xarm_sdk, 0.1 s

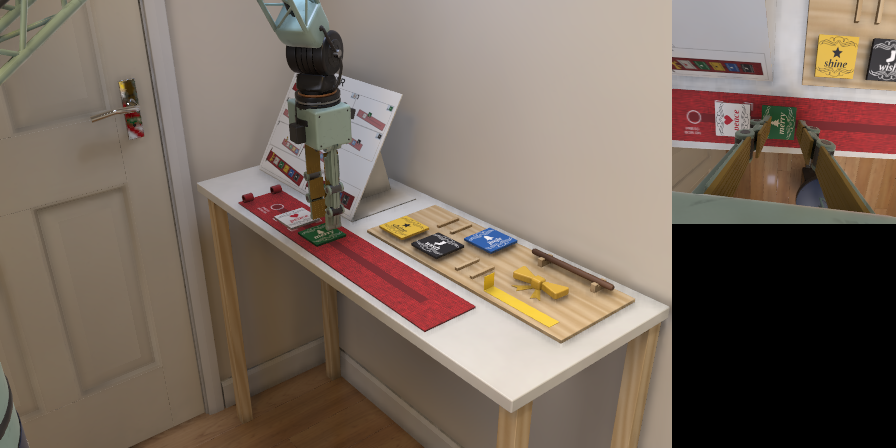R 836 400 63, 1 0 -100, -8 -100 0, 52. Base. Camera 103 -730 699, 50 74 -44, 82 -57 -4
arm.set_servo_cartesian([835.9, 399.8, 63.1, 179.9, -0.4, -4.4])
arm.set_gripper_position(252)
base.move(0.0, 0.0, 0.0)

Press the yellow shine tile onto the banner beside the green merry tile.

arm.set_servo_cartesian([847.1, 365.1, 79.7, 179.9, -0.4, -19.7])
arm.set_gripper_position(416)
base.move(-0.1, 0.1, 0.0)
